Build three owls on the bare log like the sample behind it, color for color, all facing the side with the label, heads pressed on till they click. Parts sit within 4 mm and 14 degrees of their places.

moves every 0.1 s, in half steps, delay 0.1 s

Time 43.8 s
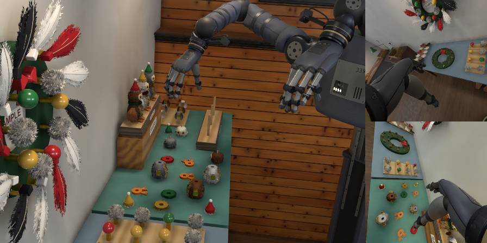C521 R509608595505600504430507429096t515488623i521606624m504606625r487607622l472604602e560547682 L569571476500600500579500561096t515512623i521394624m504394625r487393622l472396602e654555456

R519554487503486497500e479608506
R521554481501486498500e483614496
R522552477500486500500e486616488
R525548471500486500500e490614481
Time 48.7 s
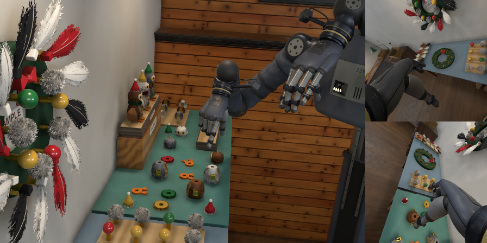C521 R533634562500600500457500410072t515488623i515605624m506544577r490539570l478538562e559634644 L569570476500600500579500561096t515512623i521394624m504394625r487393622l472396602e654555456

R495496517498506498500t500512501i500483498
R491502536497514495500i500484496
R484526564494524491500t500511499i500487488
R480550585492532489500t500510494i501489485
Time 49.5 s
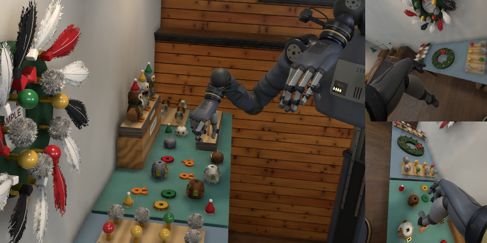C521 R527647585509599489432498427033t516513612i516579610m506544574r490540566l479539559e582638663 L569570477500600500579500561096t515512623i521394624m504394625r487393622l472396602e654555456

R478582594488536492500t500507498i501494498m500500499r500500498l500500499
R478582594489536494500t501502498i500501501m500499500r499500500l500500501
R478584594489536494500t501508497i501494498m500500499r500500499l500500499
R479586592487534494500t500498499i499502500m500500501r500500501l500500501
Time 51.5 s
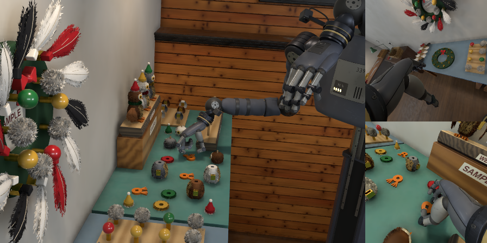C521 R518687640506593463403498477029t516516607i516577608m506544574r490540566l479539560e617639669 L569570476500600500579500561096t515512623i521394624m504394625r487393622l472396602e654555456

hold
R500500500
hold
R500506500
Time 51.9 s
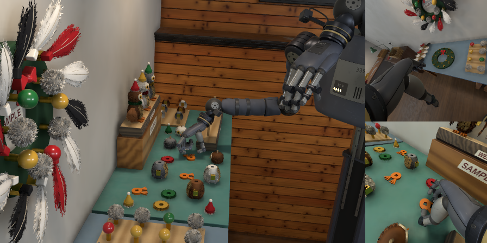C521 R519689642506593463403498477029t516516607i516577608m506544574r490540566l479539560e618639669 L569571476500600500579500561096t515512623i521394624m504394625r487393622l472396602e654555456

R498522500500498500500
R496536501500496500500
R496530501
R500516498
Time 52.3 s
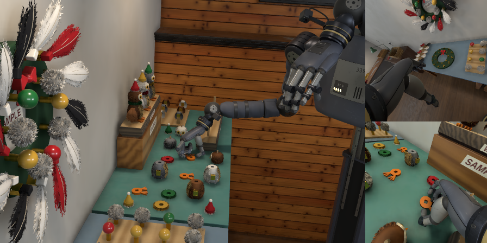C521 R518694642507593463403498475029t516516607i516577608m506544574r490540566l479539560e616640669 L569570476500600500579500561096t515512623i521394624m504394625r487393622l472396602e654555456

hold
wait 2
Rt500501500i500499500
Rt500505500i500495500
Rt500505500
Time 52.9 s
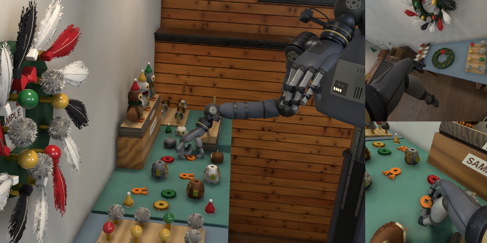C521 R518694642507593463403498475028t516517607i516577608m506544574r490540566l479539560e616640668 L569570476500600500579500561096t515512623i521394624m504394625r487393622l472396602e654555456

Rt500505500i500495500
R500502500i500495500
Rt500503500i501495500
Rt500501500i501498500
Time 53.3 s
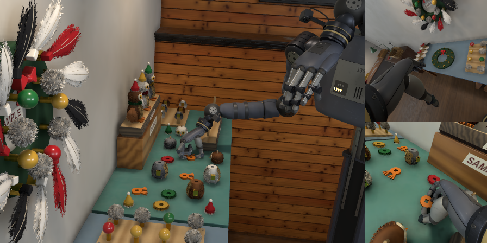C521 R518694642507593463403498475021t517521606i517571608m506544574r490540566l479539560e616640668 L569570476500600500579500561096t515512623i521394624m504394625r487393622l472396602e654555456

Rt499500500i500499499m500500499r500500499l500500499
Rt499503499i500496498m500500497r500500497l500500497
R500504500l501500497
Rt500504499i501495499m500500497r500500497
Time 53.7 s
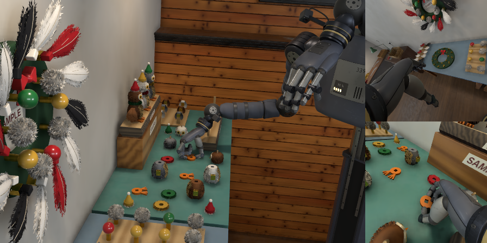C521 R518695642507593463403498475020t517521606i517569607m506544573r490540565l478539559e616640668 L569570476500600500579500561096t515512623i521394624m504394625r487393622l472396602e654555456

Ri501494499m500500497r500500497l501501498
Rm500500497r500500497l501500498
R498502498m500500497r500500497l500500498
Rm500500497r500500497l500500498
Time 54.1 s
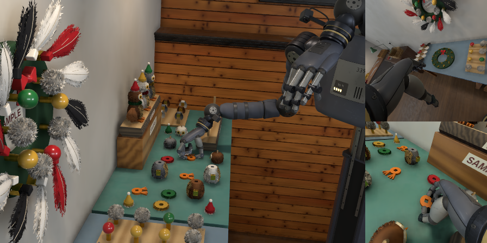C521 R518695642507593463403498475019t518523606i517569608m506544569r490540561l479540555e616640668 L569570476500600500579500561096t515512623i521394624m504394625r487393622l472396602e654555456

hold
Rt499503499i501494498m500500497r500501497l500501498
hold
R500498500m500501497l500501498
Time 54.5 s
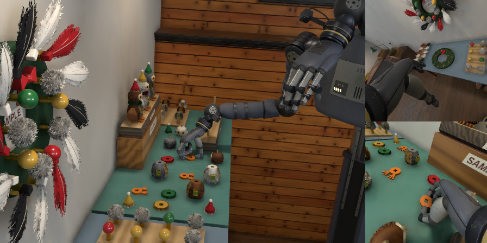C521 R518695642507593463403498475018t518523606i517569608m506544565r490541557l479541552e616640668 L569570476500600500579500561096t515512623i521394624m504394625r487393622l472396602e654555456

R502490500
R500482500i501495498r499502499l500501499
R500476500t499501499i500496499m500500501r499502500l500500501
R497462505500502498500i500497499m500500503r500501502l501499502
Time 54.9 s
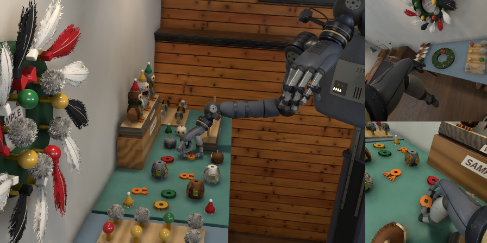C521 R518692642507593463403498475019t517523607i517569608m506545563r490542556l478542551e616640669 L569571476500600500579500561096t515512623i521394624m504394625r487393622l472396602e654555456

R494442513500508492500m500499504r500500503
R489428529502518481500t500501499l501499502
R484424544502530471500
R484428552502540467500
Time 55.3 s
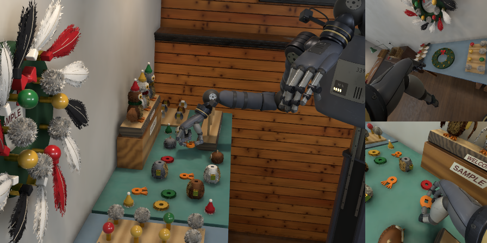C521 R517679647512592463401507485019t517522607i517569608m506544567r490542559l479540554e614636673 L569570476500600500579500561096t515512623i521394624m504394625r487393622l472396602e654555456

R490438555498546470500
R497448556495550474500
R503456556493554477500
R511460555495558483500r500499500
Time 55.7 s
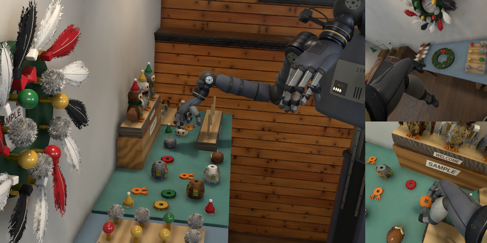C521 R515666658517588455406529520019t517522606i517569608m506544567r490542559l479540554e609631679 L569570476500600500579500561096t515512623i521394624m504394625r487393622l472396602e654555456

R518464551496562491500i501496498
R524470550497566496500t500502499i501495498
R530472547502568502500m500500499r500501499l500501499
R537476542507570505500t500503499m500501498r500501498
